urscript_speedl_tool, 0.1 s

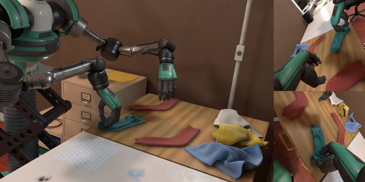R -92 467 983, -29 96 1, 95 29 -8, 4, tips 16 41 122, 21 60 124, 4 60 124, -13 57 122, -28 59 109. L 131 407 1139, 1 100 0, 1 0 100, 42, tips 15 -18 124, 21 -75 125, 4 -75 126, -13 -76 122, -27 -78 109. Base. Camera 670, 2 33 94, 100 -7 0

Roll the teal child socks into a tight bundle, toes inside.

speedl(in_tool([-0.002, 0.013, -0.013, 0.49, -0.11, -0.14]), a=5) # right
rq_move(255) # right
set_thumb([0.000, 0.000, 0.000]) # right
set_index([0.000, 0.000, 0.000]) # right
set_middle([0.000, 0.000, 0.000]) # right
set_ring([0.000, 0.000, 0.000]) # right
set_little([0.000, 0.000, 0.000]) # right
speedl(in_tool([0.000, 0.000, 0.000, 0.00, 0.00, 0.00]), a=5) # left
rq_move(144) # left
set_thumb([0.000, 0.000, 0.000]) # left
set_index([0.000, 0.000, 0.000]) # left
set_middle([0.000, 0.000, 0.000]) # left
set_ring([0.000, 0.000, 0.000]) # left
set_little([0.000, 0.000, 0.000]) # left
set_base([0.000, 0.000, 0.00])
